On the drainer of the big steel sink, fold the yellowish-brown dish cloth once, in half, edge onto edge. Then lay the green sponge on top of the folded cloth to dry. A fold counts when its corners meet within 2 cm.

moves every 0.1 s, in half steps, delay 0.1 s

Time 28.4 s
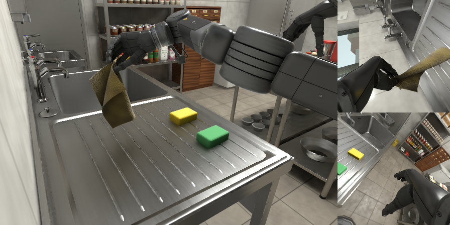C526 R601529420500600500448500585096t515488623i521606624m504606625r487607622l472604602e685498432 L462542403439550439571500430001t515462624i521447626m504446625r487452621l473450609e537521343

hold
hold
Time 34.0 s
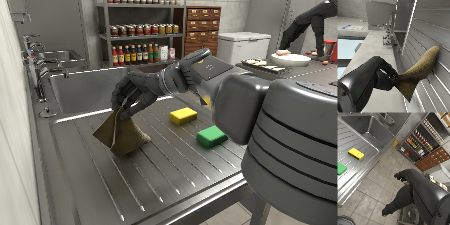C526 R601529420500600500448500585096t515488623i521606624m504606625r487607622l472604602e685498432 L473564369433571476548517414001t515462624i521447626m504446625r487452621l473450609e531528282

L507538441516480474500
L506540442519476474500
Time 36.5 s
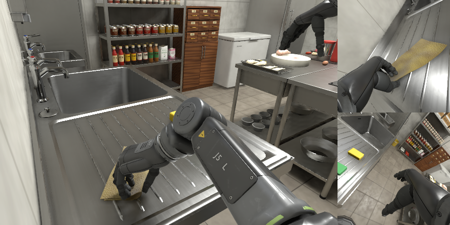C526 R601529420500600500448500585096t515488623i521606624m504606625r487607622l472604602e685498432 L484591341490599502597510478031t515476626i522431628m504429628r486434624l468433612e541550260

L527496494497500489500t500511498r501488498
L530490494497500489500t500504499r501494499l502496499
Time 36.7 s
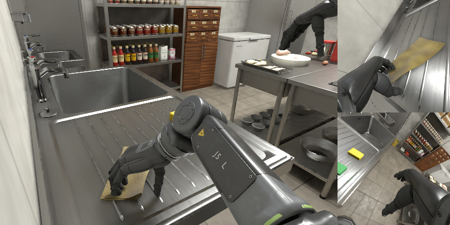C526 R601529420500600500448500585096t515488623i521606624m504606625r487607622l472604602e685498432 L486591341493600501597507478070t515496625i521412627m504409626r486412623l471410609e541550260

L531480495497502491500
L527462496499506493500l501498499
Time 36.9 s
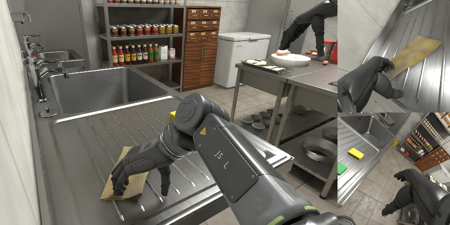C526 R601529420500600500448500585096t515488623i521606624m504606625r487607622l472604602e685498432 L489591340497600501598503478077t515499624i521407626m504407625r487408622l471407608e541551260

L524446499500512497500
L528436509500520500500
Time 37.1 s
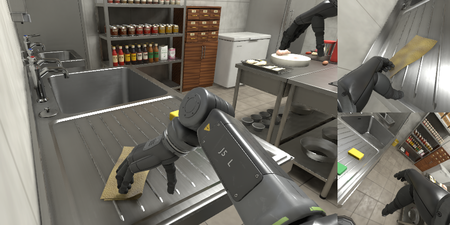C526 R601529420500600500448500585096t515488623i521606624m504606625r487607622l472604602e685498432 L491588340500600500597500477079t515500624i521406626m504407625r487406622l473407608e542551259

L536440524500526500500
L548456551500528500500
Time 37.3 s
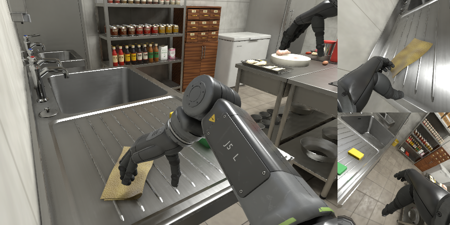C526 R601529420500600500448500585096t515488623i521606624m504606625r487607622l472604602e685498432 L494582340500600500596500471079t515500624i521406626m504407625r487406622l473407608e542552259

L559476574500528500500
L569490589499528501500
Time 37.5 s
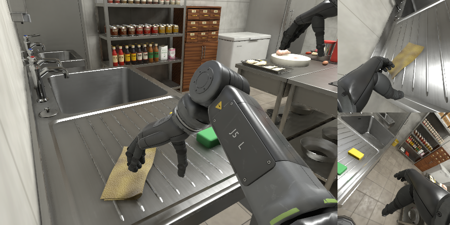C526 R601529420500600500448500585096t515488623i521606624m504606625r487607622l472604602e685498432 L498578344500600500593500462079t515500624i521406626m504407625r487406622l473407608e541550261

L570494591500528500500
L569494589500528500500
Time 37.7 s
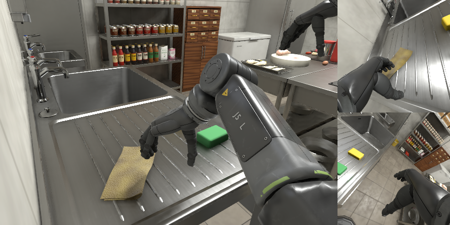C526 R601529420500600500448500585096t515488623i521606624m504606625r487607622l472604602e685498432 L504577352500600500589500454079t515500624i521406626m504407625r487406622l473407608e538545264

L569494589501528499500
L569494589500528500500e476438564
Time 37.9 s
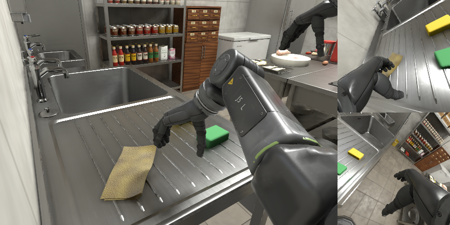C526 R601529420500600500448500585096t515488623i521606624m504606625r487607622l472604602e685498432 L511576361500600500584500446079t515500624i521406626m504407625r487406622l473407608e535539269

L569494589501528499500e479448570
L569496592501528499500
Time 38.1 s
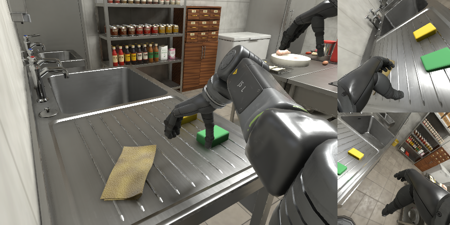C526 R601529420500600500448500585096t515488623i521606624m504606625r487607622l472604602e685498432 L519576372500600499577500436079t515500624i521406626m504407625r487406622l473407608e532530279

L566498589501526499500
L563504584501524501500
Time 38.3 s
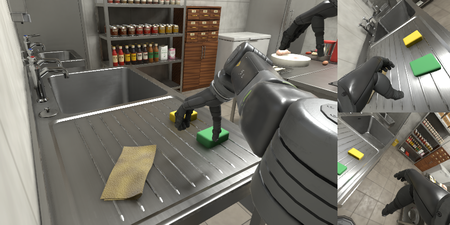C526 R601529420500600500448500585096t515488623i521606624m504606625r487607622l472604602e685498432 L525576381500600500570500429079t515500624i521406626m504407625r487406622l473407608e530525287

L559508576501522501500
L549510561500516500500
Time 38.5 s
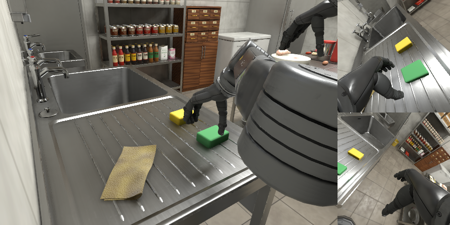C526 R601529420500600500448500585096t515488623i521606624m504606625r487607622l472604602e685498432 L531577389500600500564500424079t515500624i521406626m504407625r487406622l473407608e530520295

L536506543501512499500
L522504523
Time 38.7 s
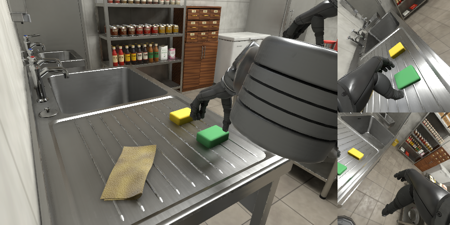C526 R601529420500600500448500585096t515488623i521606624m504606625r487607622l472604602e685498432 L535578394500600499561500421079t515500624i521406626m504407625r487406622l473407608e530519298

hold
hold
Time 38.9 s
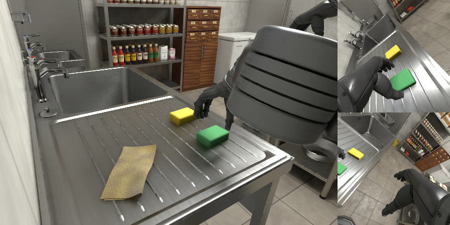C526 R601529420500600500448500585096t515488623i521606624m504606625r487607622l472604602e685498432 L537578397500600500559500419079t515500624i521406626m504407625r487406622l473407608e530518301

L501496499
hold
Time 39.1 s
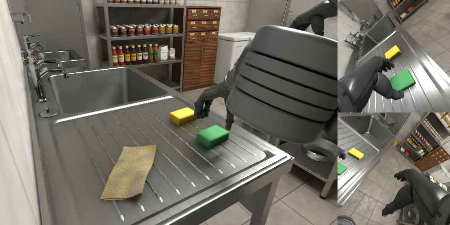C526 R601529420500600500448500585096t515488623i521606624m504606625r487607622l472604602e685498432 L537578397500600500559500419079t515500624i521406626m504407625r487406622l473407608e530518301

hold
hold
L504494499
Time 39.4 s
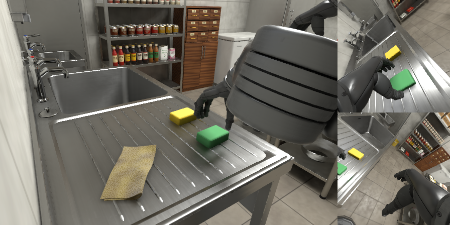C526 R601529420500600500448500585096t515488623i521606624m504606625r487607622l472604602e685498432 L537578397500600500559500419079t515500624i521406626m504407625r487406622l473407608e530518301

hold
hold
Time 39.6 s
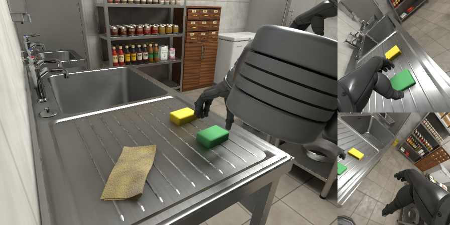C526 R601529420500600500448500585096t515488623i521606624m504606625r487607622l472604602e685498432 L538578397500600500559500419079t515500624i521406626m504407625r487406622l473407608e530518301

hold
L501514501
L501532501500498500500
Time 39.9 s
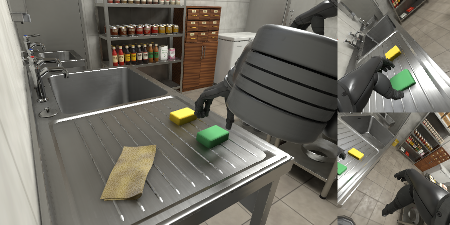C526 R601529420500600500448500585096t515488623i521606624m504606625r487607622l472604602e685498432 L538578397500600500559500419079t515500624i521406626m504407625r487406622l473407608e530518301

L501546501e500502517
L501546501500496500500
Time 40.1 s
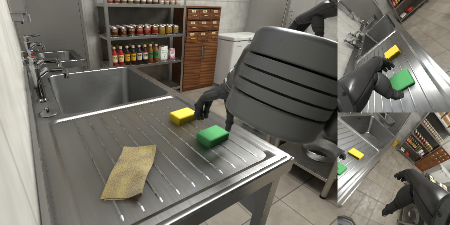C526 R601529420500600500448500585096t515488623i521606624m504606625r487607622l472604602e685498432 L537581397500600500559500419079t515500624i521406626m504407625r487406622l473407608e530518302

L500540503
L501532501500496500500e500500514
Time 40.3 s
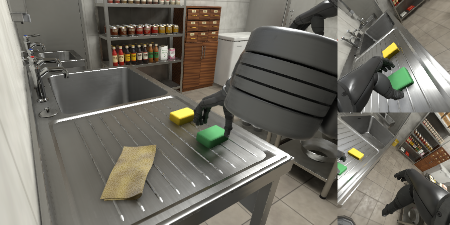C526 R601529420500600500448500585096t515488623i521606624m504606625r487607622l472604602e685498432 L537587397500600500560500420079t515500624i521406626m504407625r487406622l473407608e529518304

L501518501
hold
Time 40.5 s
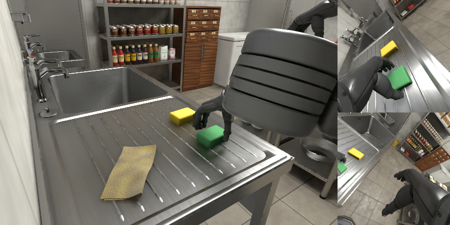C526 R601529420500600500448500585096t515488623i521606624m504606625r487607622l472604602e685498432 L537589397501600500561500421079t515500624i521406626m504407625r487406622l473407608e529519305

L503498500
hold
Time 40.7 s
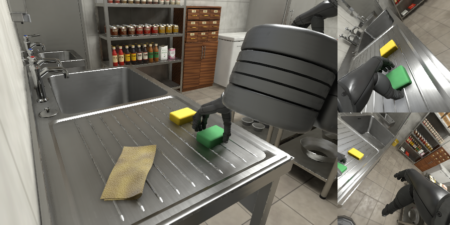C526 R601529420500600500448500585096t515488623i521606624m504606625r487607622l472604602e685498432 L537590398501600500561500421079t515500624i521406626m504407625r487406622l473407608e530518305

hold
Lt500494500i500504500m500505500r500504499l499506501
Lt500489500i500509500m500511500r500510499l499512501
Lt500488500i500510500m500512500r500511500l500512501
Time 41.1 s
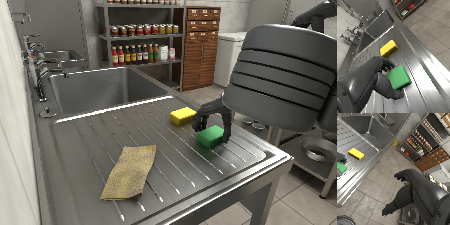C526 R601529420500600500448500585096t515488623i521606624m504606625r487607622l472604602e685498432 L537590397501600500561500421077t515499624i521407626m504407625r487407622l473409609e530518305

Lt500489500i500510500m500512500r500512500
Lt500496500i500509500m500505500r500505500l500501499
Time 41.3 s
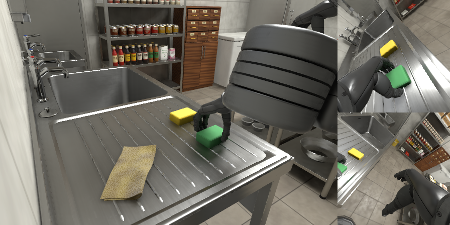C526 R601529420500600500448500585096t515488623i521606624m504606625r487607622l472604602e685498432 L537590398501600500561500421061t515491624i521414626m504416625r487415621l473419610e530518305

Lt500497500i500504500m500505500r500505500
Lt500497500i500504500
